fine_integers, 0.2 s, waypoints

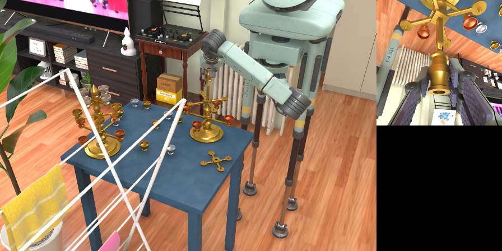R 416 -217 313, -52 -31 -80, 51 -86 0, 27. Base. Camera 1770 406 1044, -73 -39 -56, -47 88 0
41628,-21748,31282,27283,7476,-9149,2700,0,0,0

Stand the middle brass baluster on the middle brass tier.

41675,-21836,30982,27277,7472,-9153,17,-1,6,1
